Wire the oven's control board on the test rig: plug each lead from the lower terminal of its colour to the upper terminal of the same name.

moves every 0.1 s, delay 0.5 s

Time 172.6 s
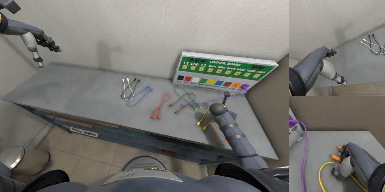C552 R635649326529582549586500450010t517529607i517565608m506544574r490540566l479539560e608615236 L406551341500600500503500400096t515512623i521394624m504394625r487393622l472396602e371557269 E498552

Rt500502499i500496498m500500499
Rt501505497i501493496m500500497r500500497l501500498
Rt501507496i502492495
Rt501507497i502492496m500500497r500500497l501500497
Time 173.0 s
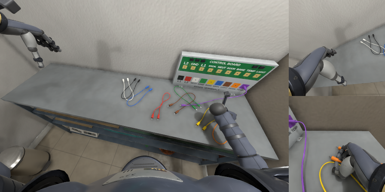C552 R635649326528582549586500450005t517532606i518560608m507544574r490540566l479539560e608615236 L406551341500600500503500400096t515512623i521394624m504394625r487393622l472396602e370557269 E498552

Rt501507497m500500497r500500497l501500497
Rm500500497r500500497
Rt501507497m500500497r500500497l500500498
Rt501510495i501488493m500500497r500500497l500500498
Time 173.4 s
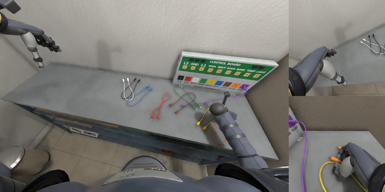C552 R635649326529582549586500450002t517533606i518557608m507544573r490540565l479539559e608615236 L406551341500600500503500400096t515512623i521394624m504394625r487393622l472396602e371557269 E498552

R500498500t502519489i503481487m500500497r500501498l500501498
R500496500t504527481i506474478
R501492500t504524484i506477482m500500497r499501498l500501498
R501489500t503520488i504480486r499501497
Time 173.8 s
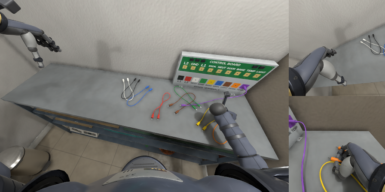C552 R635649326529582549586500450002t517534606i519557609m507544569r490540561l480539556e608615236 L406552341500600500503500400096t515512623i521394624m504394625r487393622l472396602e371557269 E498552

R500486500t502516491i503484489m500500497l500501498
R500484500t502514492i503485490m500501498r500501498
R500485500r500501499l500501499e506495502
R500488500
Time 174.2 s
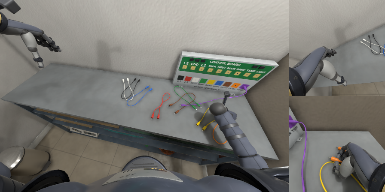C552 R635648326528582549586500450001t517534606i518557608m507544566r491541559l479540553e608615236 L406551341500600500503500400096t515512623i521394624m504394625r487393622l472396602e370557269 E498552

R500493500
R500496500
hold
hold
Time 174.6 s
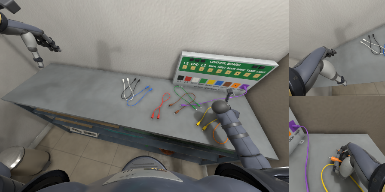C552 R635642326528582549586500450001t517534606i519557609m507544562r490542556l478541551e609614237 L406551341500600500503500400096t515512623i521394624m504394625r487393622l472396602e371557269 E498552

hold
R501494500
R502487501
R505481504500499500500
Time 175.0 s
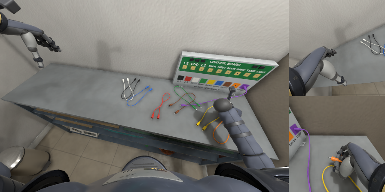C552 R635639326528582549586500450001t517534606i519557609m507545562r490542556l478542551e611613237 L406551341500600500503500400096t515512623i521394624m504394625r487393622l472396602e370557269 E498552

R509477507500497500500
R516475511500495500500e514487507
R521475515500494501500e516484509
R525479519499494501500
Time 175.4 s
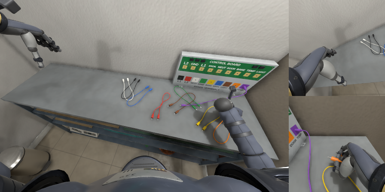C552 R635637326529582549586500449001t517534606i519557609m507545562r490542556l478542551e611613237 L406551341500600500503500400096t515512623i521394624m504394625r487393622l472396602e370557269 E498552

R527483522499493500500
R528488525500493500500
R528493527500493500500t503517490i503482488m500500501r500501500
R527499528499493500500t504520487i504480485
